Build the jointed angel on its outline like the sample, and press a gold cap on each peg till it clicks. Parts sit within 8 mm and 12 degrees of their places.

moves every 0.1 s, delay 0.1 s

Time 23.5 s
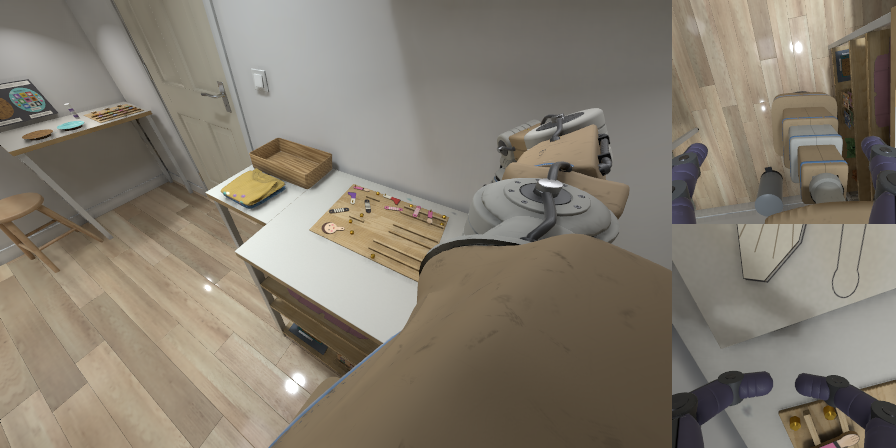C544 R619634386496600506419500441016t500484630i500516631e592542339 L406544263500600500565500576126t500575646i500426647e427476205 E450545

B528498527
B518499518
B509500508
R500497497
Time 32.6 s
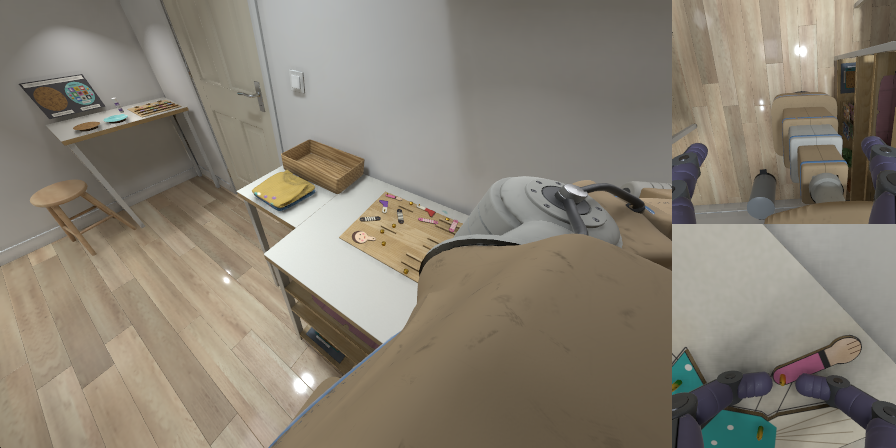C544 R651642329500600501494499600016t500483630i500516630e615548295 L407544263500600500565500576126t500575646i500426647e429476206 E450545

R498486500500499500500
R489481506500494500500i500501500
R479480515500487500500
R467486524500479501500
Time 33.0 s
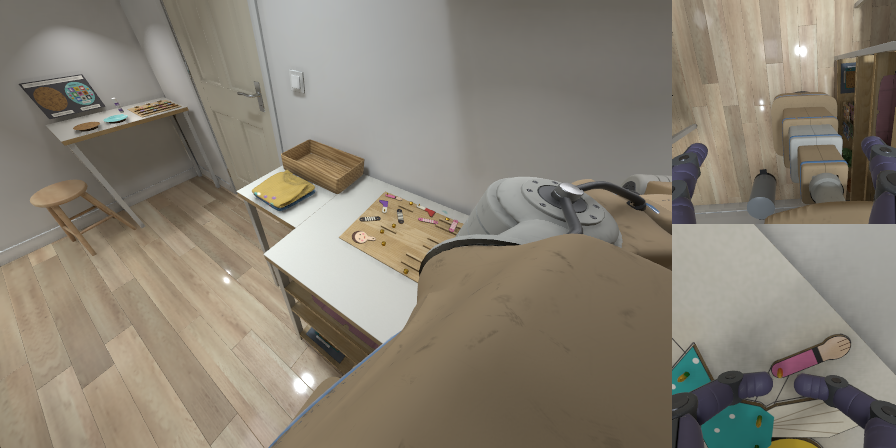C544 R647637332501600501487500599015t500484630i500516630e616543294 L407544263500600500565500576126t500575646i500426647e428476206 E450545

R460494531500472501500
R456497534500467500500
R456498534500464500500
R455498534500461500500
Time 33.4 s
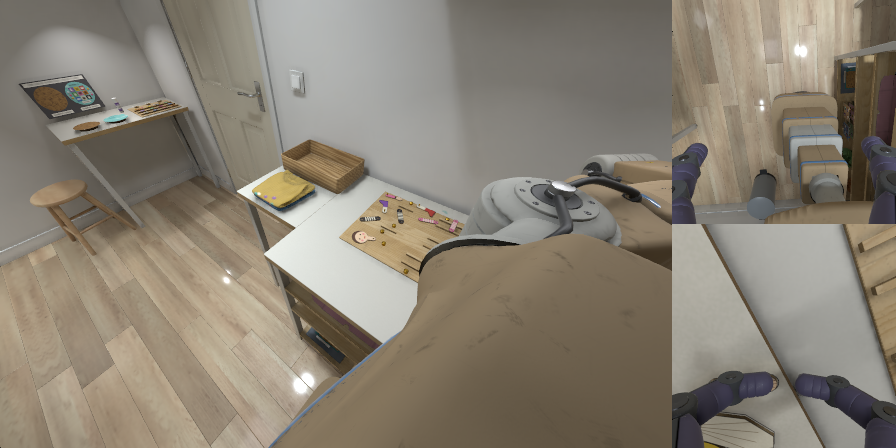C544 R633634344501600500452500588016t500484630i500516630e615540298 L407544263500600500565500576126t500575646i500426647e429476206 E450545

R455499533500458500500
R456499533500455500500
R457498532500455501500e485499535
R457498533500454501500e481500537
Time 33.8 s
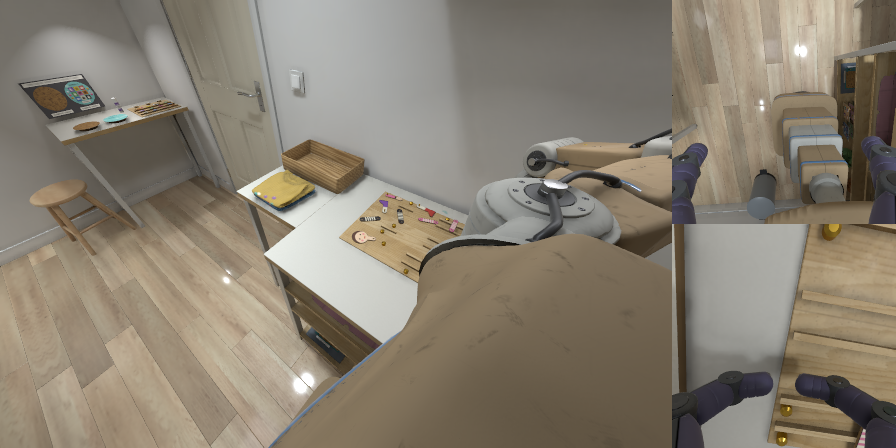C544 R614634359501600500409501542016t500484630i500516630e612537312 L407544263500600500565500576126t500575646i500426647e429476206 E450545

R456498534500451500500e478499539
R457498533500452500500e474502538
R456498533500452500500e472504537
R456499532500453500500e470508536
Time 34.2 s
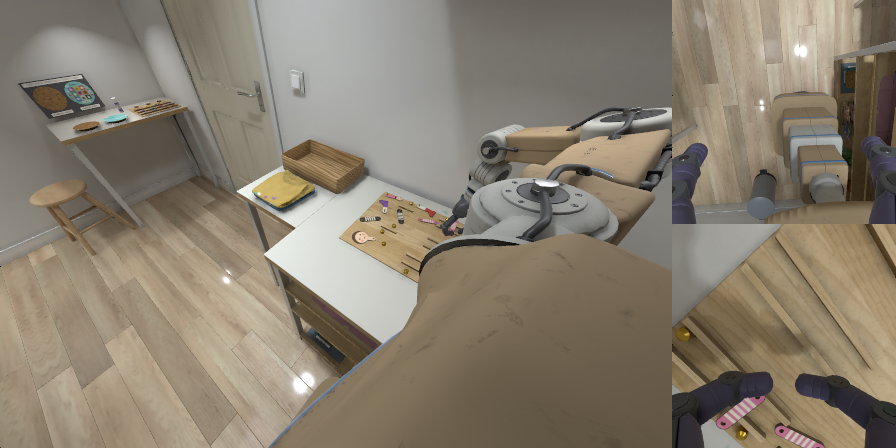C544 R593635376500600499407500464016t500484630i500516630e600538332 L407544263500600500565500576126t500575646i500426647e429476205 E450545

R456498532500453500500
R456498534501454500500
R457498533501457500500
R456498533501458500500
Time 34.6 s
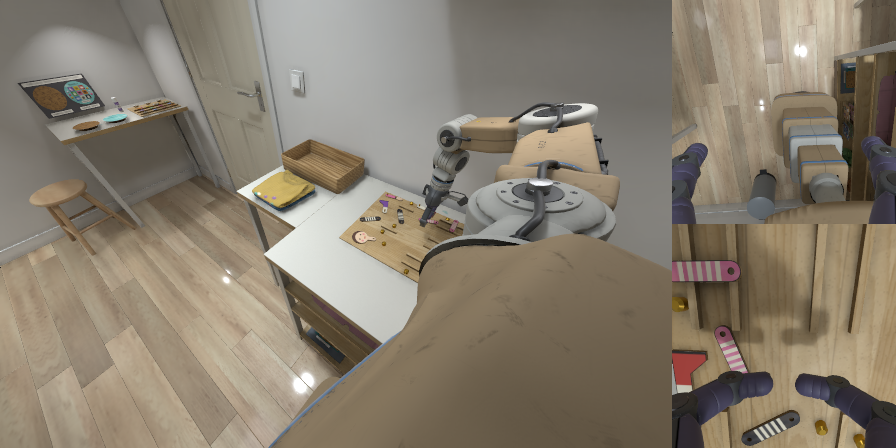C544 R576635389501600500444500417016t500484630i500516630e589541342 L407544263500600500565500576126t500575646i500426647e429476205 E450545

R457498532500461500500
R460500529500467500500
R465502525500473500500e426509518
R472502522501476500500e427513510
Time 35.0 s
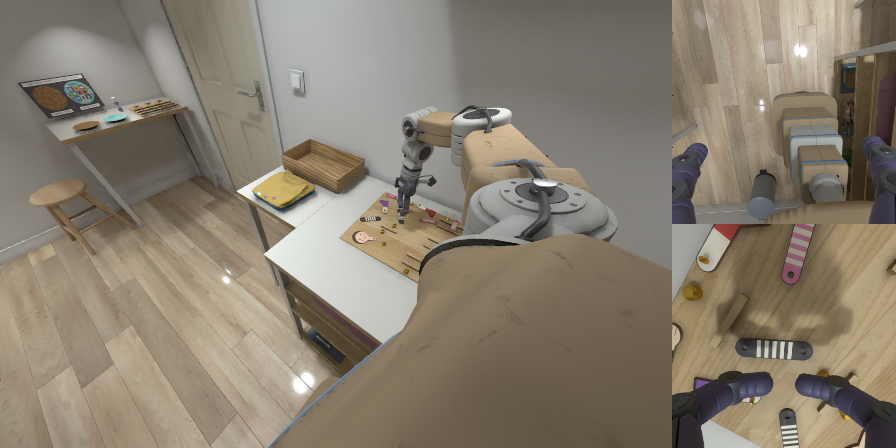C544 R556636404500600498502498400016t500484630i500516630e557548356 L407544262500600500565500576126t500575646i500426647e429476205 E450545

R479501519503479500500e447517502
R488503509502486500500e473515498
R497501501e491506500
R501499498501499500500
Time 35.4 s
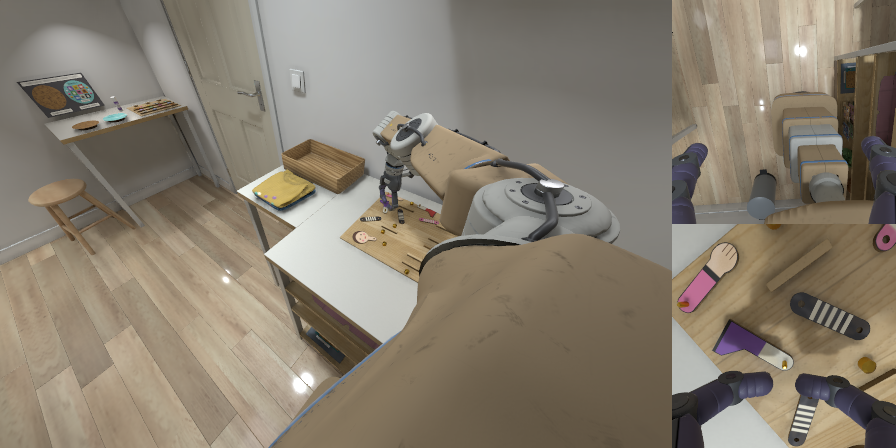C544 R549637411500600499528500404016t500484630i500516630e543552356 L407544262500600500565500576126t500575646i500426647e430476204 E450545

hold
R500498497
hold
hold
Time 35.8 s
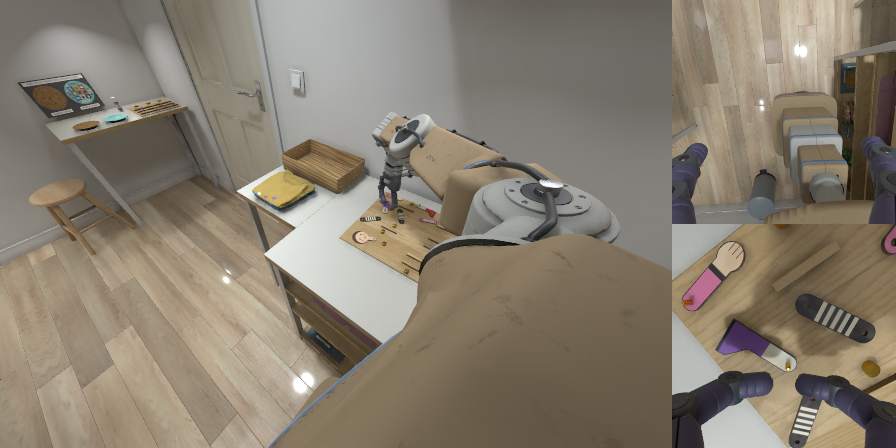C544 R548637412500600500528500404016t500484630i500516630e543552356 L407544262500600500565500576126t500575646i500426647e429476205 E450545

R500500495
R501503493
R501506494
R501509495
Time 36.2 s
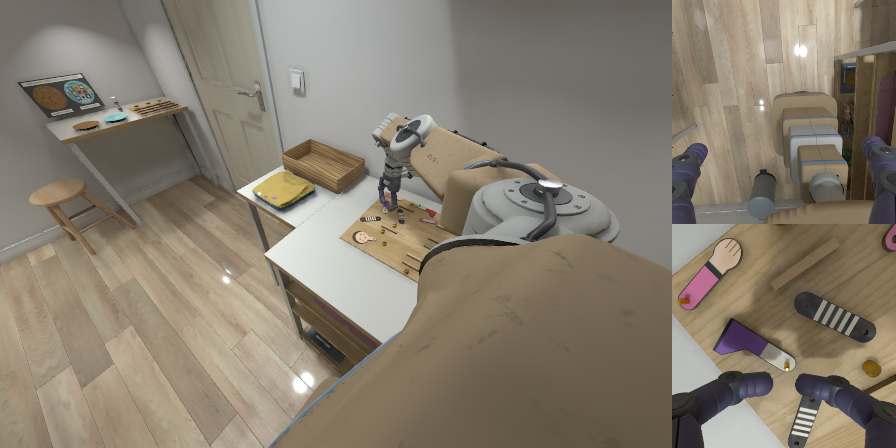C544 R548639411500600500528500404016t500484630i500516630e544553356 L407544262500600500565500576126t500575646i500426647e429476205 E450545

R500510496
R500509497
R500505497
hold
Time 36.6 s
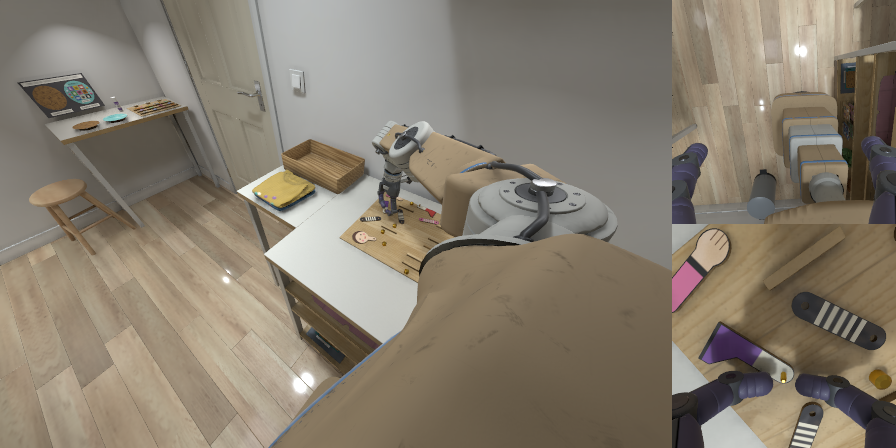C544 R548644411500600500528500404016t500484630i500516630e543556356 L407544262500600500565500576126t500575646i500426647e429476205 E450545

R500498497
hold
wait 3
R501497496
hold
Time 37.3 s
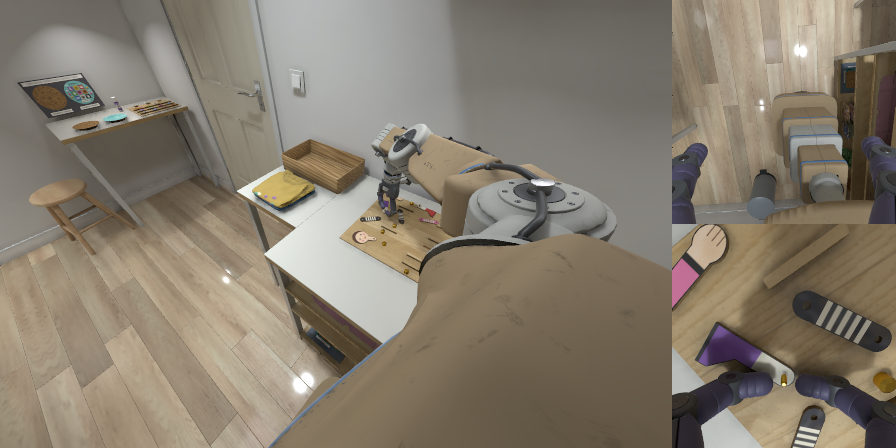C544 R548644411500600500528500404016t500484630i500516630e544556356 L407544262500600500565500576126t500575646i500426647e429476205 E450545

R500497496
hold
hold
Rt500505500i500495500
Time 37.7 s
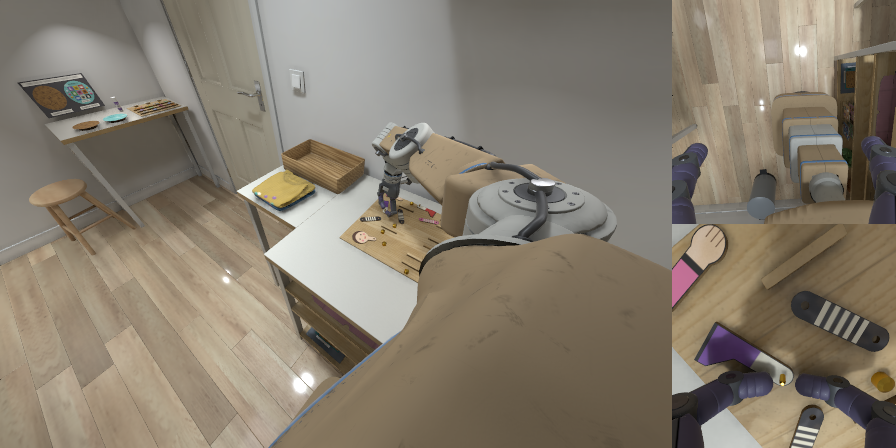C544 R548644410500600500528500404016t500484630i500516630e544556356 L407544262500600500565500576126t500575646i500426647e429476205 E450545

hold
hold
Rt500503500i500495500
Rt500503500i500495500
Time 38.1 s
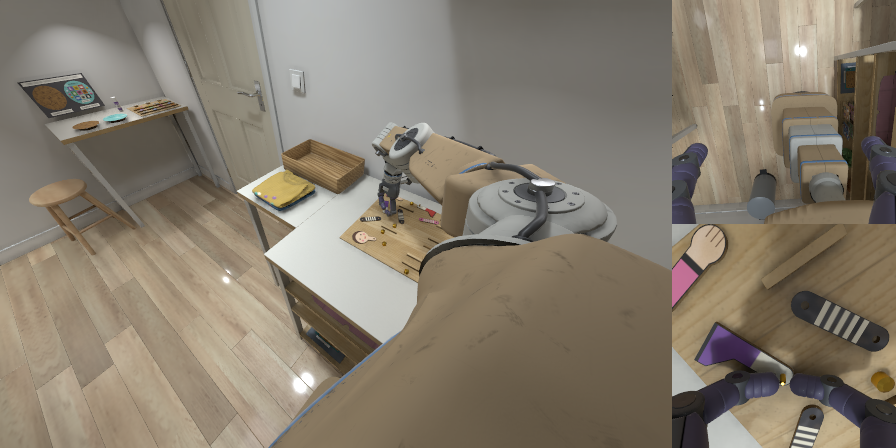C544 R548644410500600500528500404006t500489630i500511630e544556356 L407544262500600500565500576126t500575646i500426647e429476205 E450545

Rt500503500i500495500
Rt500501500i500498500
Rt500505496i500490493
Rt500511491i500481485
Rt500516488i500476480
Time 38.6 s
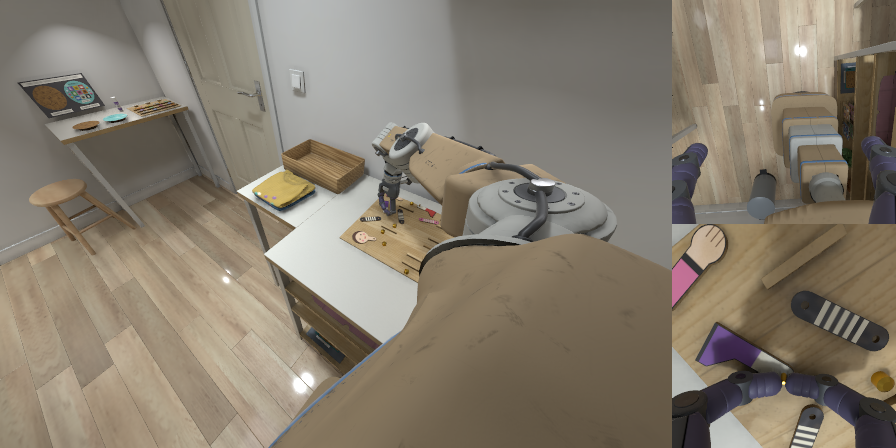C544 R548644410500600500528500404000t500491629i500507630e544556356 L407544262500600500565500576126t500575646i500426647e429476205 E450545

Rt500515489
Rt500516489i500475481
Rt500513492i500479486
Rt500509494i500484490
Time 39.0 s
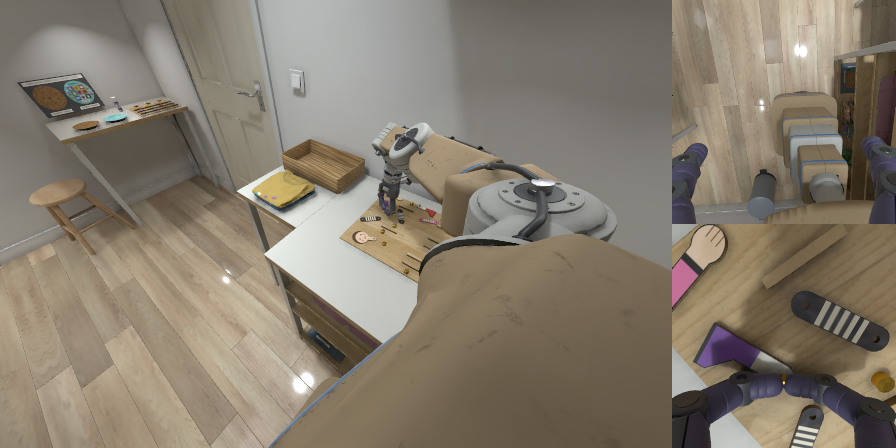C544 R548644410500600500528500404000t500491629i500508630e544555356 L407544262500600500565500576126t500575646i500426647e429476205 E450545

Rt500507496i500488493
Ri500488492
Rt500507495
hold
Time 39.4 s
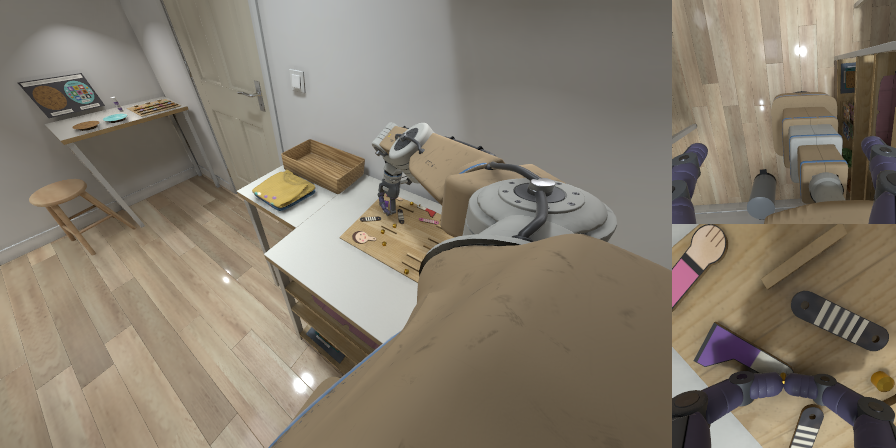C544 R548644410500600500528500404000t500491630i500507630e544556356 L407544262500600500565500576126t500575646i500426647e429476205 E450545

hold
R501492497
R502485496500501500500
R508480490500507499500
R515478482499513499500e541477500
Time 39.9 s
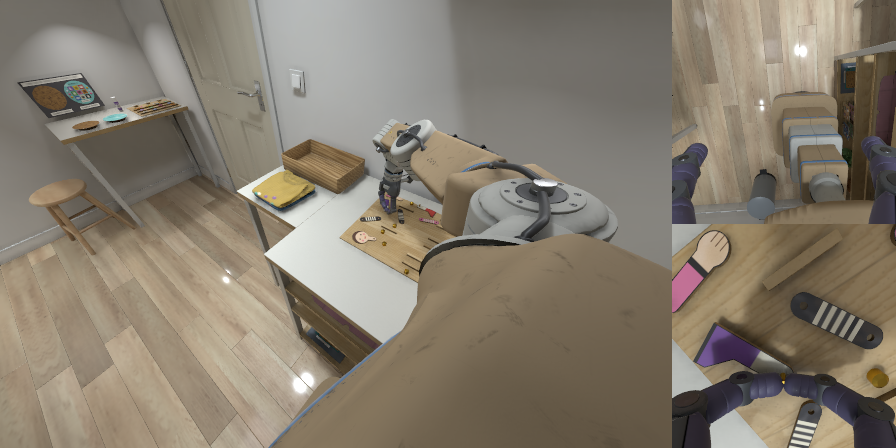C544 R549640410500600500527500404000t500491630i500507630e547551356 L407544262500600500565500576126t500575646i500426647e429476205 E450545

R526481473499519500500t500508494i500487491
R535488467500525501500t500510493i500484489
R538494465500530500500t500512492i500482487
R537497465500534500500t500513491i500479485
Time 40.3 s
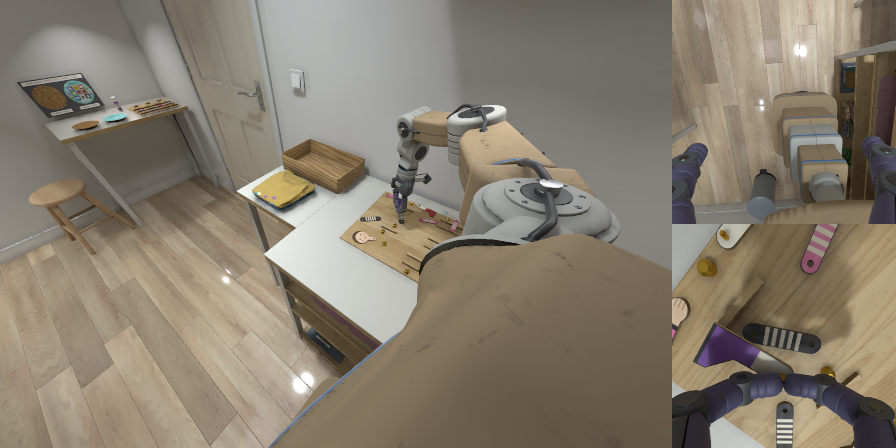C544 R561634399500600500494500400000t500491629i500507630e577544350 L407544262500600500565500576126t500575646i500426647e429476205 E450545

R536498465500537501500t500515489i500477482
R538499464499540501500t500516488i500475480
R538499465499542501500
R539498466499544500500t500517487i500474479
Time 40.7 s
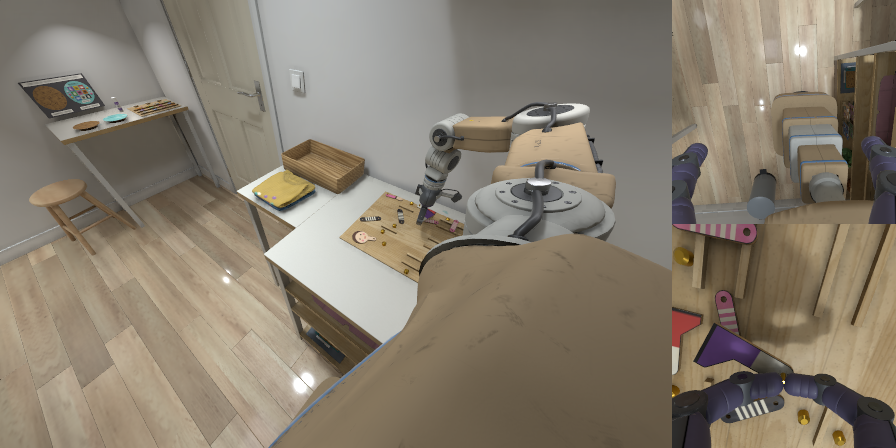C544 R577634385500600500441500419000t500491630i500507630e594539337 L407544263500600500565500576126t500575646i500426647e429476205 E450545

R538498466499545500500e527493472
R538498466500546501500e525495469
R538499465500547501500e525498466
R538498466499547500500e521500467
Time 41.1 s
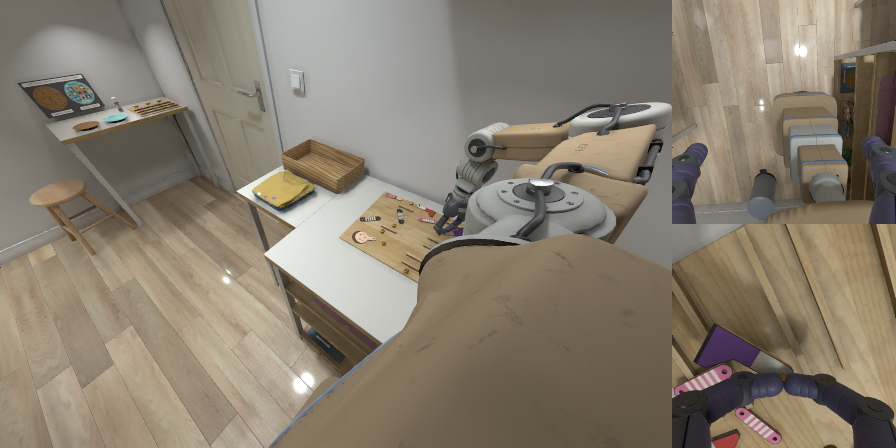C544 R594634371500600500403500474000t500491630i500507630e606537323 L407544263500600500565500576126t500575646i500426647e429476205 E450545

R539499465499548500500e519502466
R538498467500547500500
R538498467500546500500
R539499466499545500500
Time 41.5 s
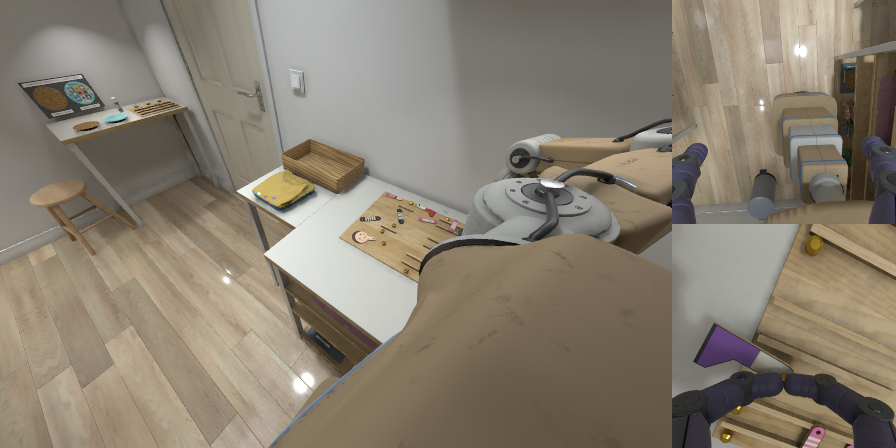C544 R610634356500600500410500544000t500491630i500507630e613537308 L407544263500600500565500576126t500575646i500426647e429476205 E450545

R538499466500543500500
R538498466500540500500
R539498465500539500500
R538498466500537500500t500514490i500478484
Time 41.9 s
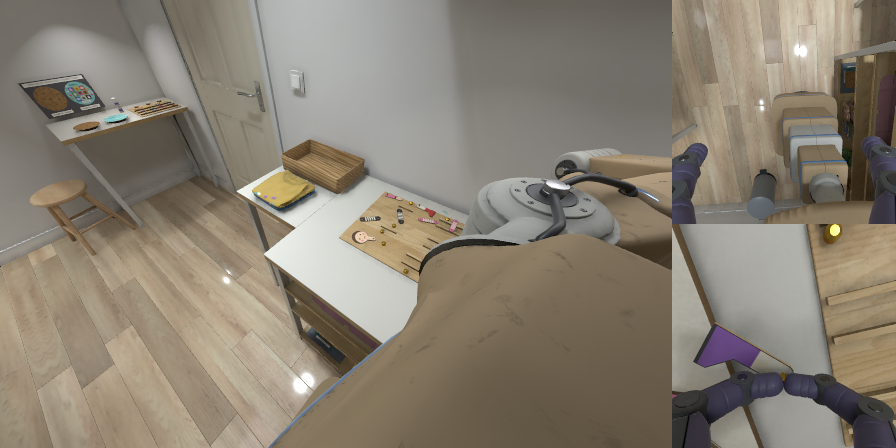C544 R627634342499600500454500589000t500491630i500507630e616538295 L407544263500600500565500576126t500575646i500426647e429476206 E450545

R537499468500533499500t500511493i500483488
R534499470500530499500t500508495i500487492
R527499476500524499500
R519498482500517500500e500498497
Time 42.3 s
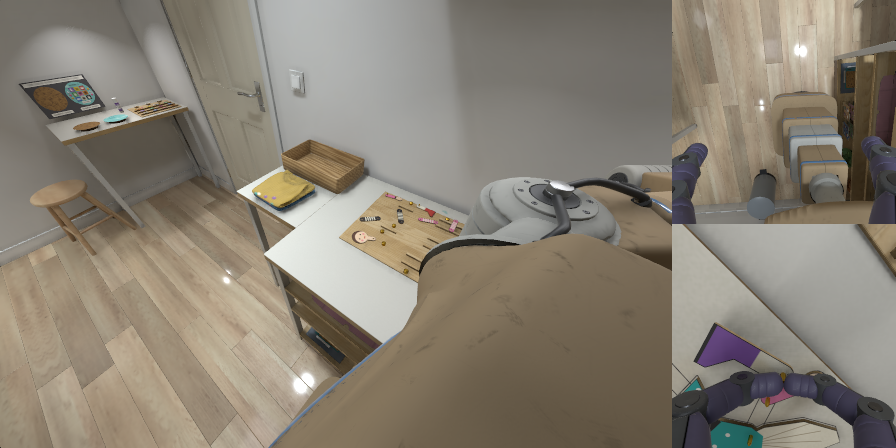C544 R642634329500600500501500600000t500491630i500507631e617540288 L407544263500600500565500576126t500575646i500426647e429476206 E450545

R509498491500509500500e500496501
Re500497502
hold
hold
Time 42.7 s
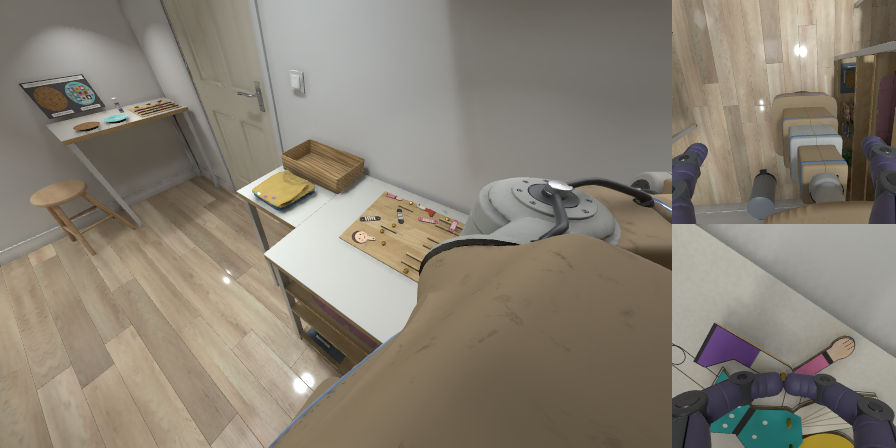C544 R646634326499600500512500599000t500491630i500507631e617539288 L407544263500600500565500576126t500575646i500426647e429476206 E450545

hold
R500498499
R500499500
R500499501
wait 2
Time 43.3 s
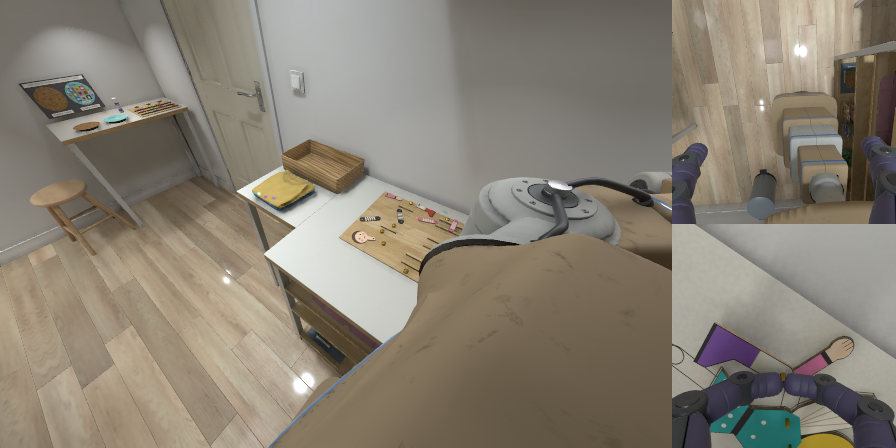C544 R646634326500600500512500599000t500491630i500507631e617539288 L407544263500600500565500576126t500575646i500426647e429476206 E450545

hold
B500501495
B500504482
B500507464
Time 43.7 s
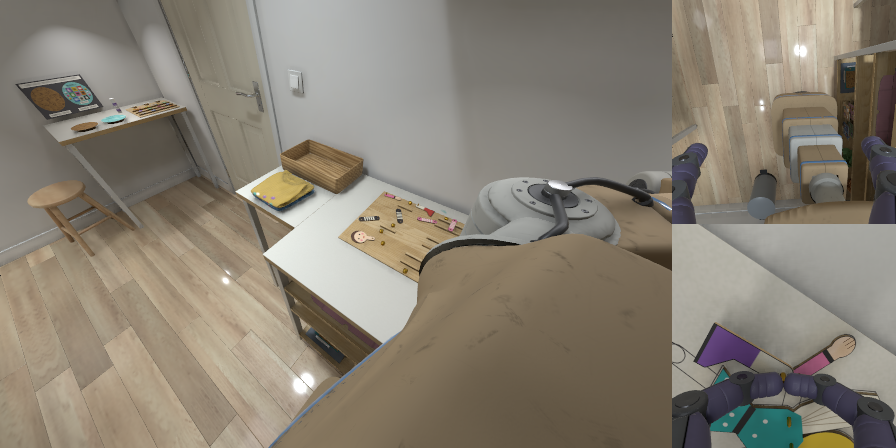C544 R646634326500600500512500599000t500491630i500507631e616539288 L407544263500600500565500576126t500575646i500426647e428476205 E450545

B500510450
B499511443
B499510446
B499508456
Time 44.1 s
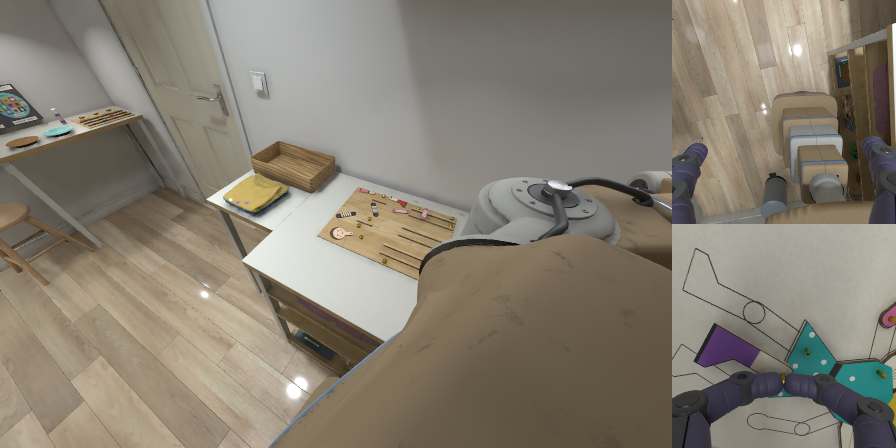C544 R646634326500600500512500599000t500491630i500507631e617539288 L407544263500600500565500576126t500575646i500426647e429476206 E450545

B500505474
hold
hold
hold
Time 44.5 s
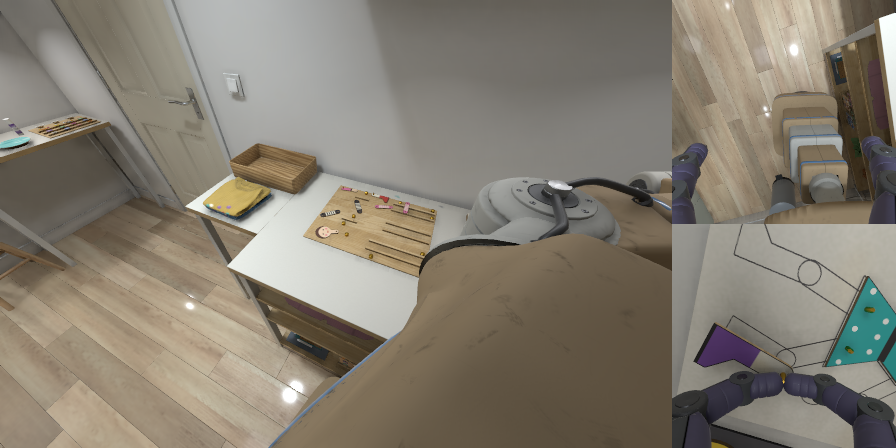C544 R646634327500600500512500599000t500491630i500507631e617539288 L407544263500600500565500576126t500575646i500426647e429476206 E450545

hold
hold
R500501499
R501505500500501500500
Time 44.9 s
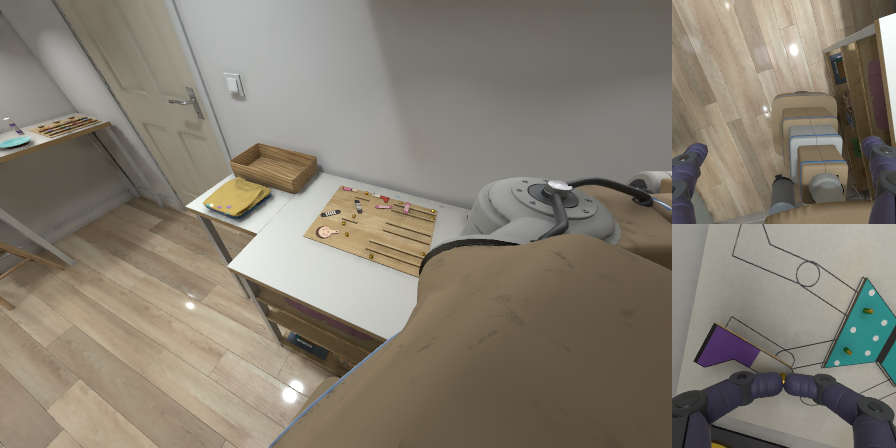C544 R646635326500600500512500599000t500491630i500507631e617539288 L407544263500600500565500576126t500575646i500426647e429476206 E450545

R501506501500502500500
R501507500
R500508499
R500508499
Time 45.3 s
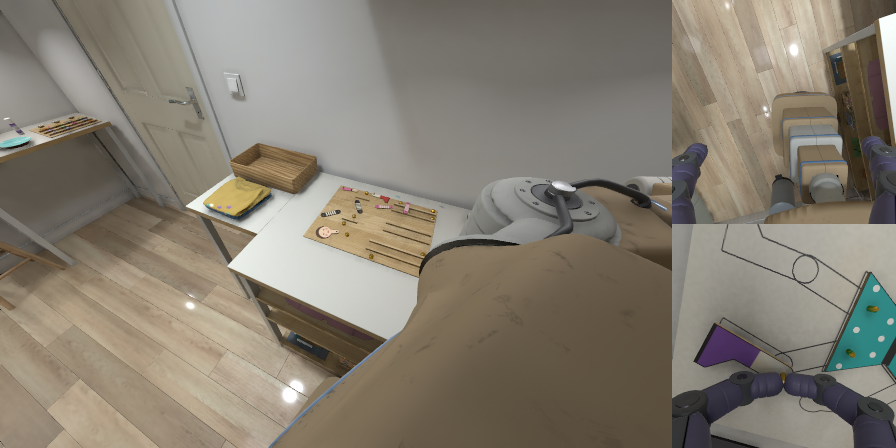C544 R646639327500600500514500599000t500491630i500507631e616542290 L407544263500600500565500576126t500575646i500426647e429476206 E450545

R500508499
R500507499
hold
hold
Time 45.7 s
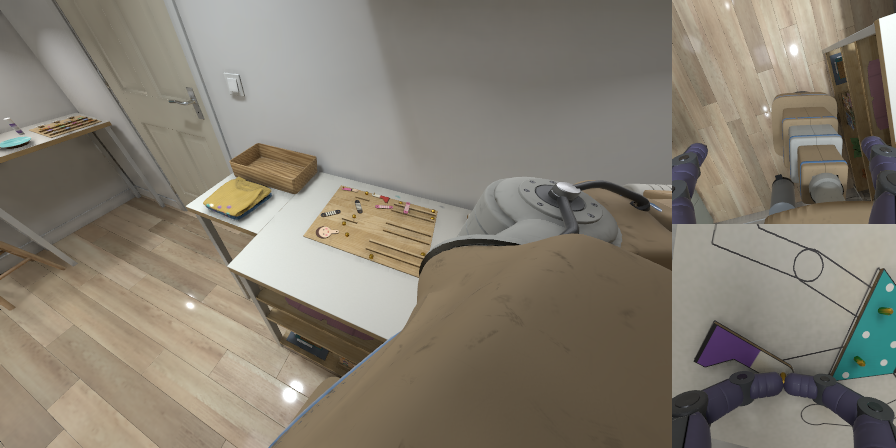C544 R646642327500600500514500599000t500491630i500507631e616544291 L407544263500600500565500576126t500575646i500426647e429476206 E450545

Rt500510494i500484490
hold
Rt500508495i500488492
Rt500503499i500496498
Rt500499500i500501500
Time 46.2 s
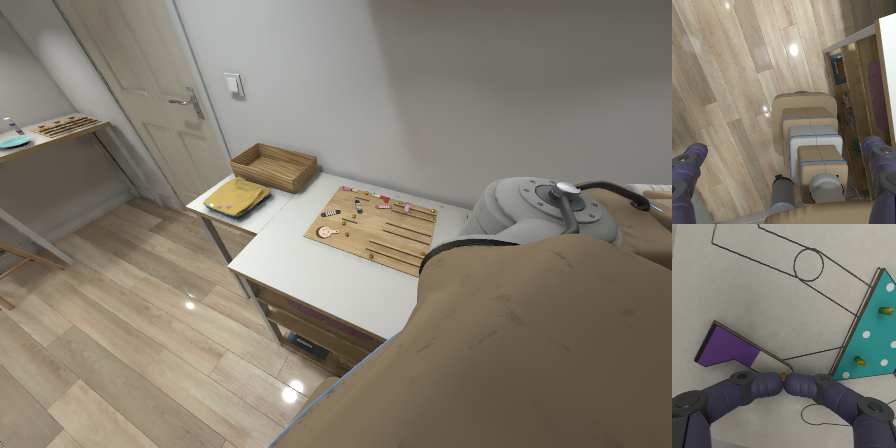C544 R646642327500600500514500599000t500491630i500507631e616544291 L407544263500600500565500576126t500575646i500426647e429476206 E450545

Rt500496500i500503500
Rt500494500i500505500
R499498499t500491500i500509499
Rt500495500i500507500
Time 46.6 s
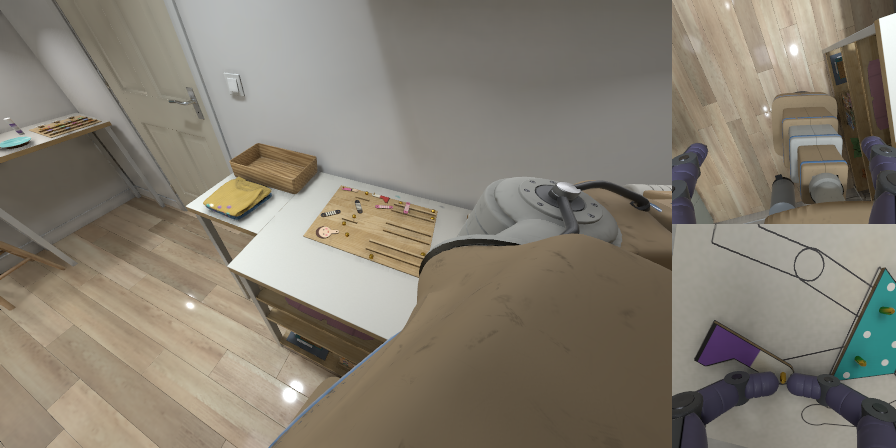C544 R646642327500600500514500599011t500485630i500512631e616544291 L407544263500600500565500576126t500575646i500426647e429476206 E450545

Rt500498500i500504500
Rt500501500
hold
hold
R500499499
R500499498
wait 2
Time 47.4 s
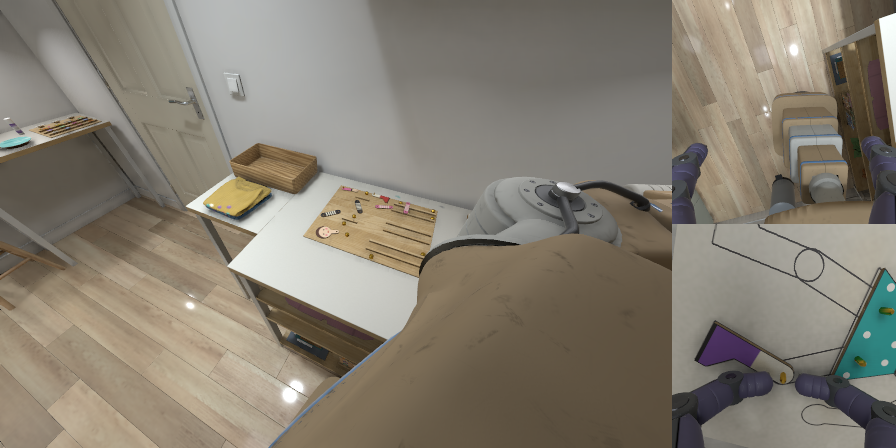C544 R646642327500600500514500599016t500483630i500516631e616544290 L407544263500600500565500576126t500575646i500426647e429476206 E450545

hold
R500492499
R499486500
R495483505500495499500
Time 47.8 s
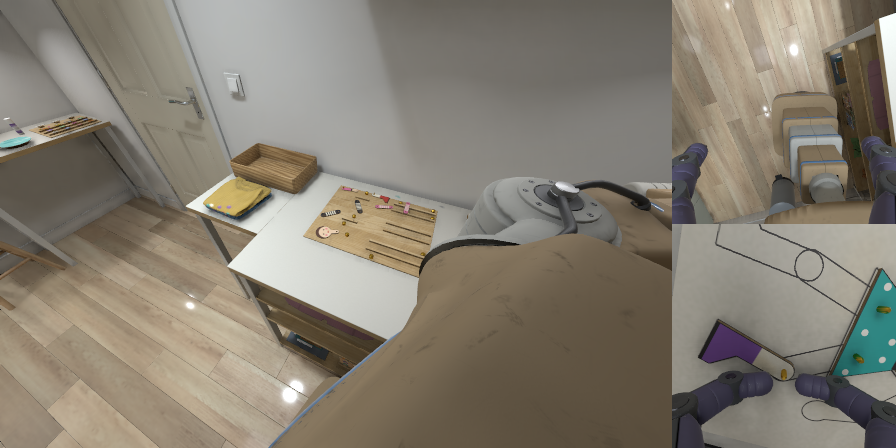C544 R646639327500600500514500599016t500483630i500516631e616542290 L407544263500600500565500576126t500575646i500426647e429476206 E450545

R490483513500488499500
R484488521500481500500
R480494526500475500500
R479497528501471499500
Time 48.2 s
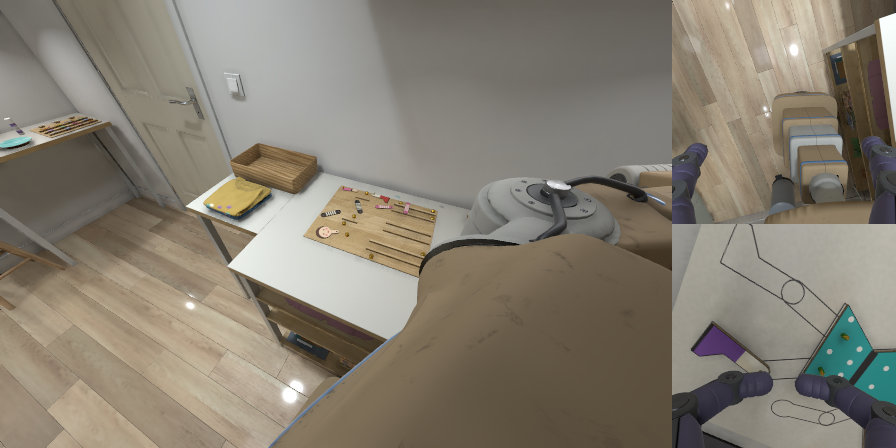C544 R640634335501600500487500599016t500483630i500516631e616538294 L407544263500600500565500576126t500575646i500426647e429476206 E450545

R478498529501468499500
R479498528500465498500
R478498529500462498500
R478498528500460498500
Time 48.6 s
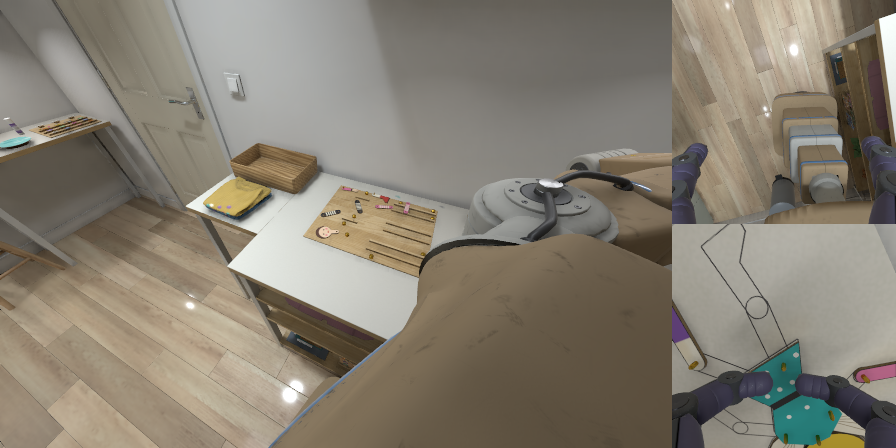C544 R631634349503600501439501579016t500483630i500516631e614534304 L407544263500600500565500576126t500575646i500426647e429476206 E450545

R479499528500459498500
R479499529500457498500
R478498529499455498500
R479498528499455497500
